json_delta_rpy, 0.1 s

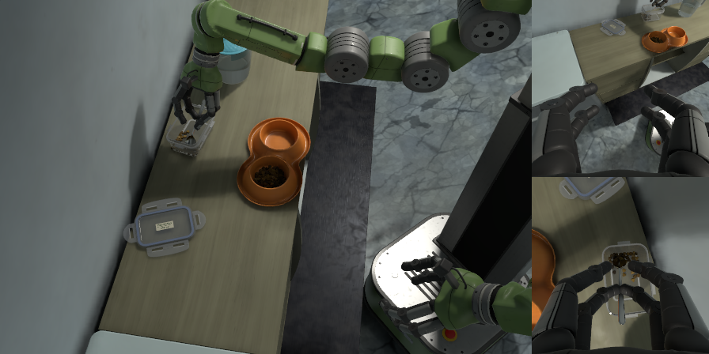R 593 -550 84, 41 16 -90, 48 -87 6, 22, tips 18 -19 146, 18 19 147, -18 6 143, -18 -7 142. L 561 101 226, 25 -68 -69, -94 -34 -1, 64, tips 18 40 147, 18 -40 147, -18 -40 146, -18 40 146. Camera 969 273 1128, -33 -46 -82, -81 59 0

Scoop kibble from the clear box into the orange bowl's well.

{"right": {"position": {"x": -3.9, "y": -0.7, "z": -2.3}, "rotation": {"roll": 1.6, "pitch": -3.6, "yaw": -0.6}}, "left": {"position": {"x": -0.3, "y": -0.2, "z": 0.2}}}
